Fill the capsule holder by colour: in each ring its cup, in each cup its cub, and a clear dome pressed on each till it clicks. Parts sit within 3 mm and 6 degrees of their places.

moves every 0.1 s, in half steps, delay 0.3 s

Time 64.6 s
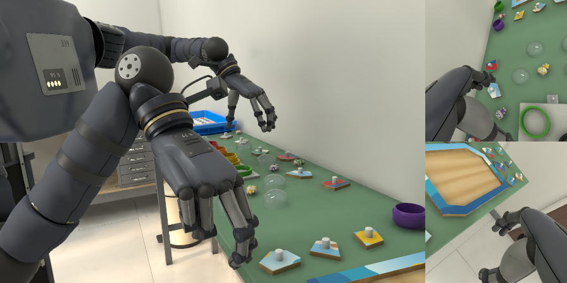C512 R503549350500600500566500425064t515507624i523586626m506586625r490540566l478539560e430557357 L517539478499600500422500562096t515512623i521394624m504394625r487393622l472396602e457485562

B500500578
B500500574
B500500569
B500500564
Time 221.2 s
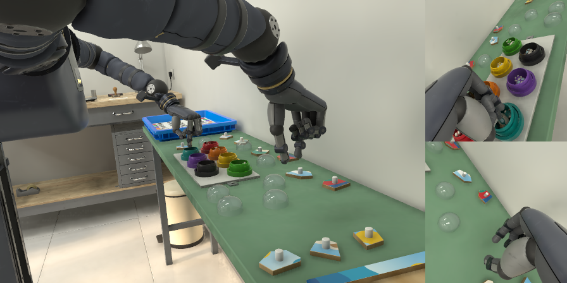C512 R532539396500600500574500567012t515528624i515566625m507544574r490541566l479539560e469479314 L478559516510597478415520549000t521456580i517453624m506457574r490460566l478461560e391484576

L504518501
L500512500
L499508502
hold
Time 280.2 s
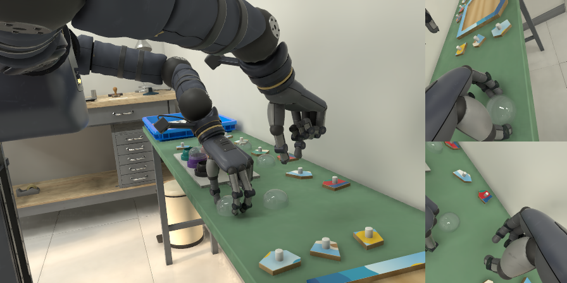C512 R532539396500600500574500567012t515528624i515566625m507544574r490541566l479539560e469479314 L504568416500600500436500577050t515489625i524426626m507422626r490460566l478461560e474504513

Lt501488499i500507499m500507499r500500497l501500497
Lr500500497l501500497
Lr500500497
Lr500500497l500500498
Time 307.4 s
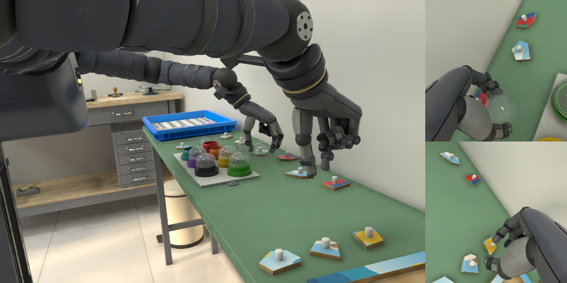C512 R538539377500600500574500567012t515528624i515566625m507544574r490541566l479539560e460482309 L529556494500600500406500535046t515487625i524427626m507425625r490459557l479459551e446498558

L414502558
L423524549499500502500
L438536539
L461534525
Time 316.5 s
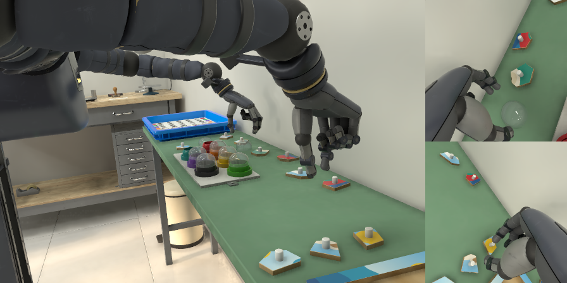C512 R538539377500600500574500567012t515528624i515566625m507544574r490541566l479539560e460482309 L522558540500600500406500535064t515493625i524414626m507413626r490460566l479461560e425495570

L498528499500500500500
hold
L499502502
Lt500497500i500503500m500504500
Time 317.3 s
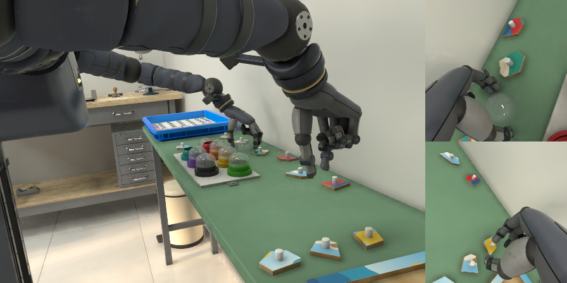C512 R538539377500600500574500567012t515528624i515566625m507544574r490541566l479539560e460482309 L522569540500600500406500534061t515491625i524415626m507415626r490460566l479461560e426499569

Lt500496500i500505500m500506500
Lt500501500i500505500m500501500
Li500506500
Lt500499500i500501500m500502499
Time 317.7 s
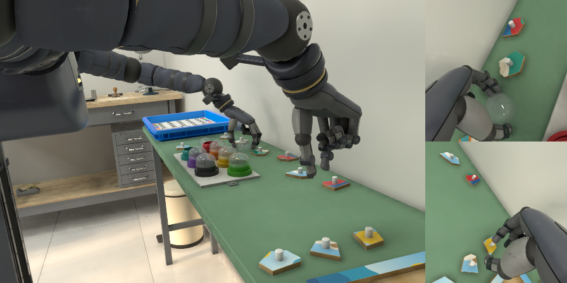C512 R538539377500600500574500567012t515528624i515566625m507544574r490541566l479539560e460482309 L522569540500600500406500534051t515487625i524421626m507422626r490460566l479461560e426499569

Lt500493500i500501500m500504499r500500499l500500499
Lt501488499i499503499m500506499r500500497l501500497
Lt501487499i499505499m500506499
Lr500500497l501499497
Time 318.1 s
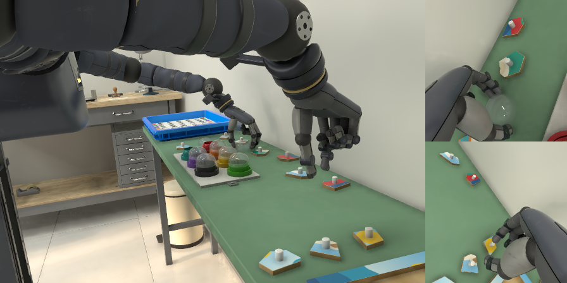C512 R538539377500600500574500567012t515528624i515566625m507544574r490541566l479539560e460482309 L522569540500600500406500534050t515488625i524424626m507423625r490460566l478461559e426499569

Lt500487498i500506499m500508498r500500497
Lr500500497l500500498
Lr500500497l500500498
hold
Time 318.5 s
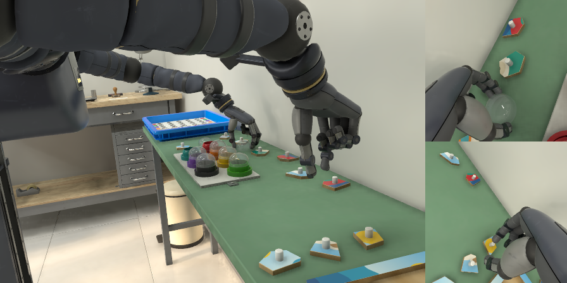C512 R538539377500600500574500567012t515528624i515566625m507544574r490541566l479539560e460482309 L522569540500600500406500534047t515486625i524424625m507424625r490460562l479460556e426499569

Lr500499497l500499498
L500494500
L498486499
L491470496500502500500r500499498l500499498
L478454489500506500500
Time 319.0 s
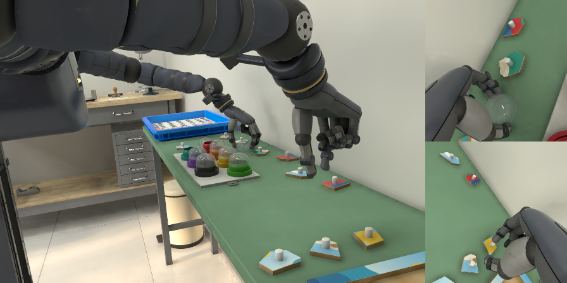C512 R538539377500600500574500567012t515528624i515566625m507544574r490541566l479539560e460482309 L522569540500600500406500534046t515486624i524425625m507424625r490459558l479460553e426499569

L458438479500510500500
L442434471500512500500r499498499e456464519
L432438464500516500500
L426450459499518502500
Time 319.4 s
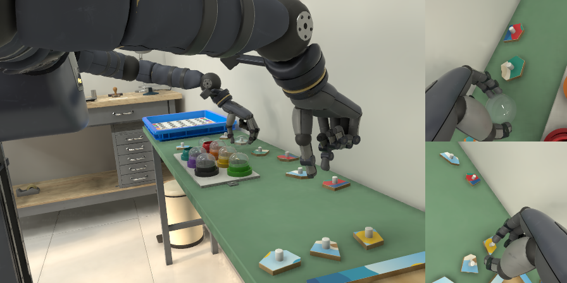C512 R538539377500600500574500567012t515528624i515566625m507544574r490541566l479539560e460482309 L519561538500600500407500537046t515486624i524425625m507424625r490458556l478459551e421495572

L418470456499520502500
L414486455500520500500
L411502452500520500500
L414512455499520502500
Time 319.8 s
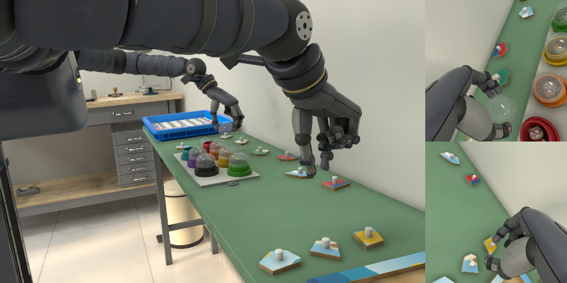C512 R538539377500600500574500567012t515528624i515566625m507544574r490541566l479539560e460482309 L504549531500600500412500548046t515486624i524425625m507424625r490457556l478458551e410490575

L425528460499518502500
L441538468499514502500
L464534481499510502500
L484524491t502488498
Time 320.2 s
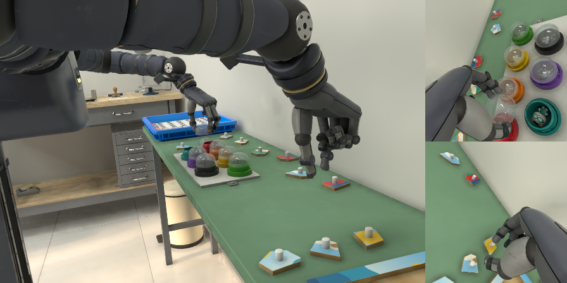C512 R538539377500600500574500567012t515528624i515566625m507544574r490541566l479539560e460482309 L485550521501600500420500560046t515486624i524425625m507424625r490457556l478458551e398489576

L495512496
hold
L500500500
hold
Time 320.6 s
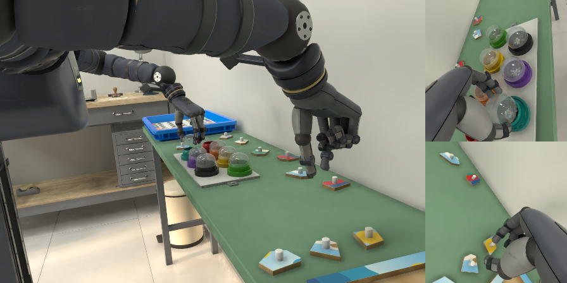C512 R538539377500600500574500567012t515528624i515566625m507544574r490541566l479539560e460482309 L478557518500600500424500564046t516486624i524425625m507424625r490457556l478458551e396490576

Lt500488499
L500506503
L500512503
L499512502
L500510500t499491499i499504499m500505499
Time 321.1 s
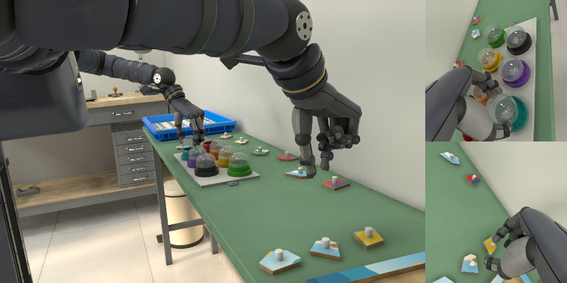C512 R538539377500600500574500567012t515528624i515566625m507544574r490541566l479539560e460482309 L478557518500600500424500564046t516486624i524425625m507425625r490457556l478458551e396490576

Lt500497500i500501500m500502500
Lt500501500i500499500m500499500
Lt500502500i500498500m500498500
Lt500503500i500497500m500497500
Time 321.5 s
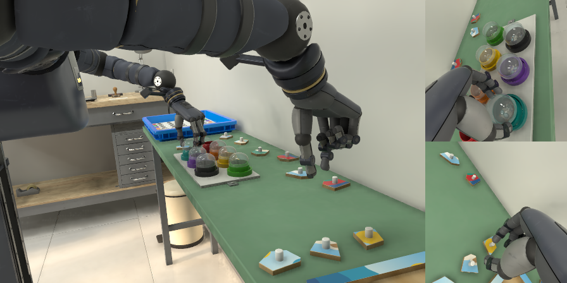C512 R538539377500600500574500567012t515528624i515566625m507544574r490541566l479539560e460482309 L479559518500600500424500564047t516487624i524425625m507424625r490457556l478458551e396491576

Lt500504500i500496500m500496500
Li500494500m500494500r500502504l500501504
Lt499500500l500501503
Lr500502506l501502506
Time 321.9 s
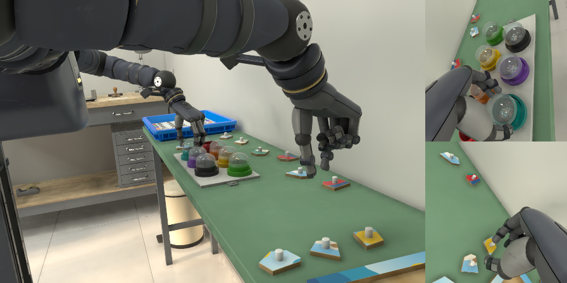C512 R538539377500600500574500567012t515528624i515566625m507544574r490541566l479539560e460482309 L479559518500600500424500564054t516490624i524421625m507421626r490457556l478458551e396491576

Ll500500503
Lr500500504l500500503
Lr500500502
Lr500500502l501500502
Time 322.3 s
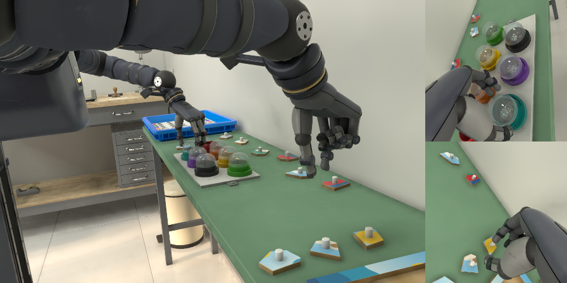C512 R538539377500600500574500567012t515528624i515566625m507544574r490541566l479539560e460482309 L479559518500600500424500564059t515491624i524417625m507416626r490459562l478460556e396491576

Lr500500502
hold
Ll500501501
L499502502
L497504500t500495500i500505500m500504500
Lm500505500
Lt500495500i500505500m500505500l501500500
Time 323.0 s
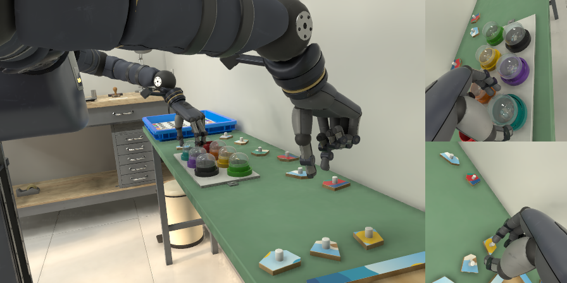C512 R538539377500600500574500567012t515528624i515566625m507544574r490541566l479539560e460482309 L479559518500600500424500564059t515491624i524417625m507416626r490459566l478461559e396491576

Lt500496500i500505500m500506500
Lt500501500i500505500m500506500
Lt500499500i499500500m500501499
Lt500491499i499501500m499502499r500500499l500500499
Lt501483498i499505499m499505498r500500497l500500497
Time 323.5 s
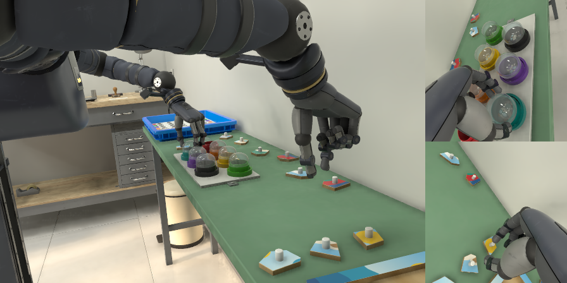C512 R538539377500600500574500567012t515528624i515566625m507544574r490541566l479539560e460482309 L478560518500600500424500564049t515487624i524424625m507423626r490459566l479461560e396491576

L500502500t501480497i500508499m500509498
L500506500i500509499r500500497l501499497
L500510500t501481497i499510499m500511498r500500497
L500516500l501499498
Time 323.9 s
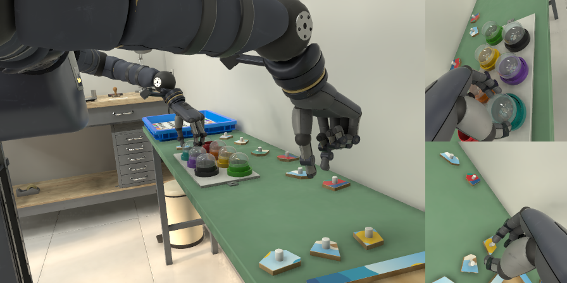C512 R538539377500600500574500567012t515528624i515566625m507544574r490541566l479539560e460482309 L478560518500600500424500564046t515484624i524423625m506423625r490459563l479461557e396491576

L499520502r500500497l500500498
L499524502m500509498l500500498
L499526502
Lm500509498r500499498l500499498
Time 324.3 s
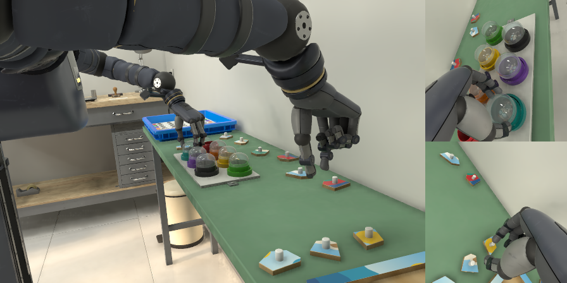C512 R537539376500600500574500567012t515528624i515566625m507544574r490541566l479539560e460482309 L478560518501600500423501564046t515485624i524425625m506424625r490459560l479460554e396492576

L498522503
L498514503
L498506503r500499498l500499499
L499498502
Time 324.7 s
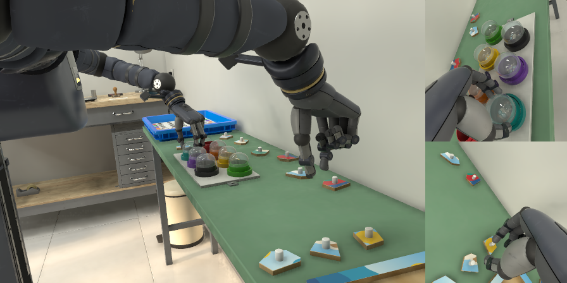C512 R537539376500600500574500567012t515528624i515566625m507544574r490541566l479539560e460482309 L478561518501600500423501564047t515486624i524425625m506424625r490459558l478459552e397492576

L499492502
L499490502
L500488500
hold
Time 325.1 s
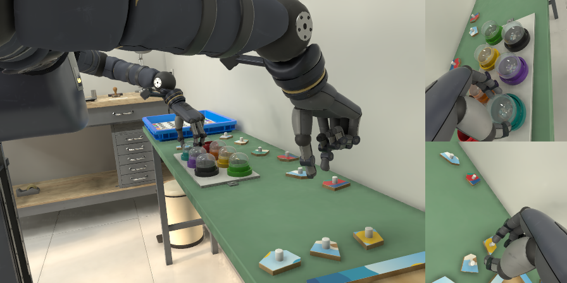C512 R538539377500600500574500567012t515528624i515566625m507544574r490541566l479539560e460482309 L478560518499600500424500564045t515485624i524424626m506424625r490458556l478458551e396491576

L500496500
hold
hold
L498504499
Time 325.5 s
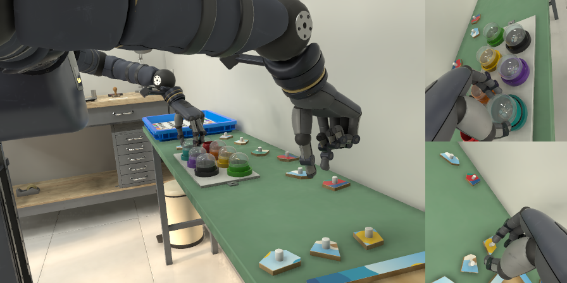C512 R538539377500600500574500567012t515528624i515566625m507544574r490541566l479539560e460482309 L478558518500600500424500564045t515484624i524424626m506424625r490458556l478458551e396491576

L498506499
L500510500e504496501
L500510500t501486498i499507499m500508498r500499500
L500506500t500495500i500503500m500503500
Lt500501500i500499500m500499500r500501500
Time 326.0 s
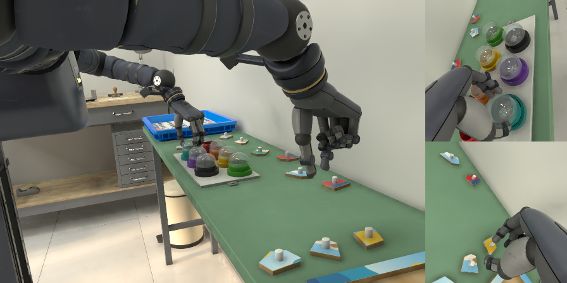C512 R538539377500600500574500567012t515528624i515566625m507544574r490541566l479539560e460482309 L478559518500600500424500564045t515484624i524424626m506424625r490458556l478458551e396491576

Lt500502500i500498500m500498500r500501500
Lt500503500i500497500m500497500
Lt500504500i500496500m500496500
Lt500505500i500494500m500495500r500500503l501502502
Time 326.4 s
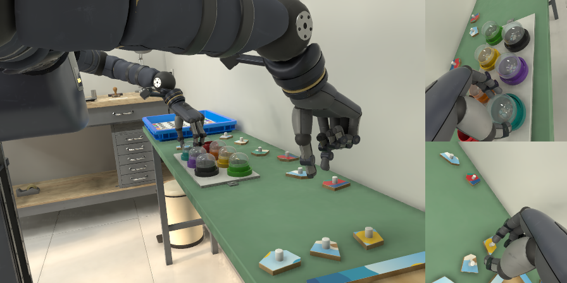C512 R538539377500600500574500567012t515528624i515566625m507544574r490541566l479539560e460482309 L478560518500600500423500564049t515486625i524423626m506422626r490458556l478458551e396491576

Lt500502500r500501503l500501503
L500500500r500501507l500502505
hold
Lr500500503l500500502
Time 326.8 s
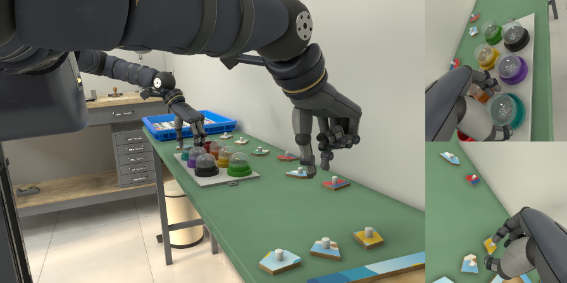C512 R538539377500600500574500567012t515528624i515566625m507544574r490541566l479539560e460482309 L478560518500600500424500564059t515491625i524417626m506417625r490459558l478459553e396491576

L500494500r500500502l501500502
L500484500t500502500i500498500m500497500r500500502
L502470507500498500500l500500502
L504462518500494500500m500498500r500500502l500500502
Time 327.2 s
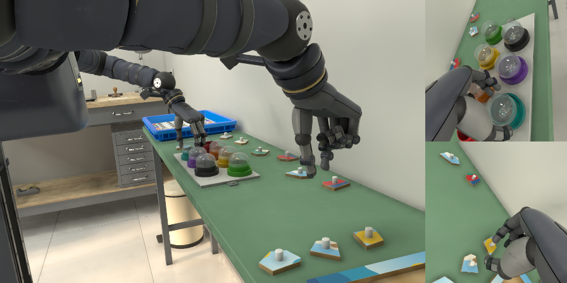C512 R538539377500600500574500567012t515528624i515566625m507544574r490541566l479539560e460482309 L478560518500600500424500564059t515491625i524416626m506416625r490460564l478460557e396491576

L509470544500486500500
L515486569500476500500
L522498587500470500500
L525504597500468500500
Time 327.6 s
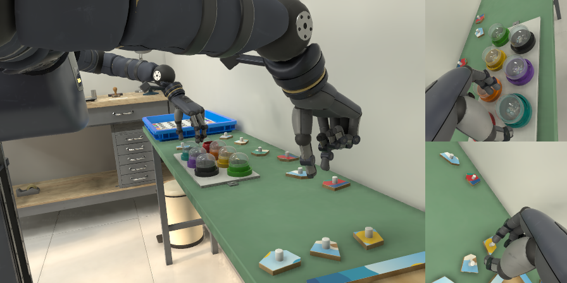C512 R538539377500600500574500567012t515528624i515566625m507544574r490541566l479539560e460482309 L479553522500600500420500560063t515492625i524414626m506414625r490460566l479460559e393488576

L525508599500468500500
L524510598502468501500
L522508594503468500500
L521506588501470498500
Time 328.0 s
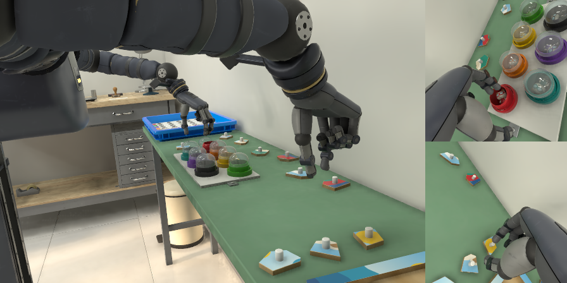C512 R538539377500600500574500567012t515528624i515566625m507544574r490541566l479539560e460482309 L484554542500600499409500541063t515492625i524414626m506414625r490460566l479460560e389487576

L517506568501478498500
L510504540500486500500
L504502518
hold
